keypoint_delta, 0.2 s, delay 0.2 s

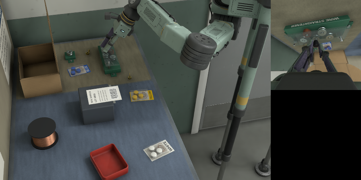R -120 823 1223, -56 83 -2, 4 0 -100, 16. Base. Camera 895, 0 66 76, 100 0 0

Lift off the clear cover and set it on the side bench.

R522469505504502492503503509 B500500500
